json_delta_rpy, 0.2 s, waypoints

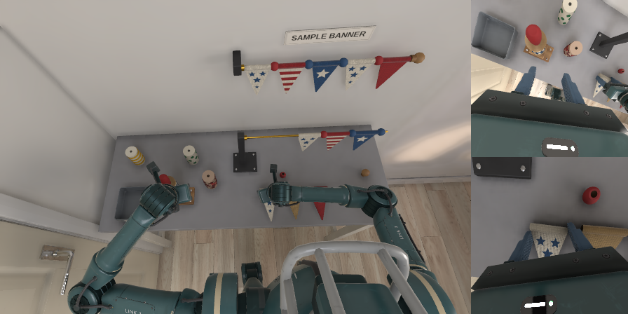R 431 60 16, 32 10 -94, 30 -95 0, 68. L 364 363 243, 35 7 -94, 19 -98 0, 52. Base. Camera 136 146 990, 42 4 -91, -2 -100 -5

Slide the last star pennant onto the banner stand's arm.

{"right": {"position": {"x": -0.1, "y": -5.0, "z": 12.0}, "grip": 0.59}, "base": {"forward": -0.1, "left": -0.1, "turn_left": 0.0}}
